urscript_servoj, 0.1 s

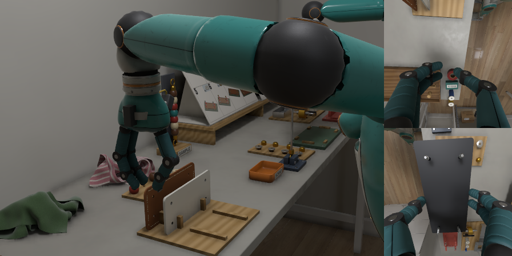R joints 87 107 -68 108 107 -87 23, 394 -454 197, 0 1 -100, 100 -1 0, 81, tips 0 -52 145, 12 47 146, -12 47 146. L joints 72 102 -48 106 -75 92 -155, 408 438 200, 0 0 -100, -100 3 0, 20, tips 0 19 145, 12 -18 146, -12 -18 146. Torso joints 455. Base. Camera -17 1016 484, 49 -83 -27, -87 -50 -3
servoj([1.5201, 1.8709, -1.1955, 1.8778, 1.8681, -1.5215, 0.3990]) # right
rq_move(91) # right
set_thumb([0.000, -0.052, 0.145]) # right
set_index([0.012, 0.047, 0.146]) # right
set_middle([-0.012, 0.047, 0.146]) # right
servoj([1.2509, 1.7758, -0.8442, 1.8501, -1.3158, 1.6126, -2.7084]) # left
rq_move(214) # left
set_thumb([0.000, 0.019, 0.145]) # left
set_index([0.012, -0.018, 0.146]) # left
set_middle([-0.012, -0.018, 0.146]) # left
set_torso([0.455])
set_base([0.000, 0.000, 0.0000])

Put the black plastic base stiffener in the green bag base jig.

servoj([1.4086, 1.8901, -1.2629, 1.8148, 1.8362, -1.3741, 0.2733]) # right
rq_move(121) # right
set_thumb([0.000, -0.045, 0.145]) # right
set_index([0.012, 0.041, 0.146]) # right
set_middle([-0.012, 0.042, 0.146]) # right
servoj([1.2513, 1.7750, -0.8443, 1.8499, -1.3168, 1.6138, -2.7079]) # left
rq_move(215) # left
